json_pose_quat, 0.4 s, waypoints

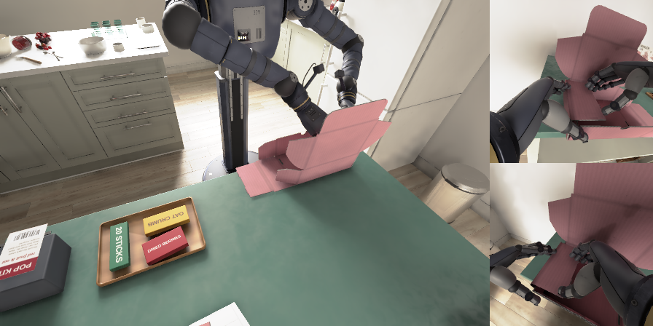R 541 108 957, -7 54 -84, 99 11 -1, 69, tips 15 5 124, 21 89 125, 4 89 125, -14 90 121, -28 92 108. L 521 168 930, 28 -77 -57, -96 -22 -17, 96, tips 15 12 123, 21 -107 124, 2 -111 124, -12 -107 121, -28 -104 102. Base. Camera 1011 -368 1419, -67 26 -70, 36 93 0
{"right": {"position": [0.541, 0.108, 0.957], "rotation": [0.212, -0.642, -0.713, -0.185], "gripper": 0.069, "thumb": [0.015, 0.005, 0.124], "index": [0.021, 0.089, 0.125], "middle": [0.004, 0.089, 0.125], "ring": [-0.014, 0.090, 0.121], "little": [-0.028, 0.092, 0.108]}, "left": {"position": [0.521, 0.168, 0.930], "rotation": [0.225, 0.669, -0.581, 0.405], "gripper": 0.096, "thumb": [0.015, 0.012, 0.123], "index": [0.021, -0.107, 0.124], "middle": [0.002, -0.111, 0.124], "ring": [-0.012, -0.107, 0.121], "little": [-0.028, -0.104, 0.102]}, "base": [0.000, 0.000, 0.000]}

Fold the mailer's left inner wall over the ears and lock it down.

{"right": {"position": [0.549, 0.109, 0.931], "rotation": [0.213, -0.641, -0.712, -0.190], "gripper": 0.070, "ring": [-0.010, 0.091, 0.121]}, "left": {"position": [0.524, 0.159, 0.931], "rotation": [0.227, 0.667, -0.583, 0.404], "thumb": [0.015, 0.013, 0.123], "index": [0.020, -0.105, 0.125], "middle": [0.007, -0.099, 0.126], "ring": [-0.013, -0.107, 0.121]}}
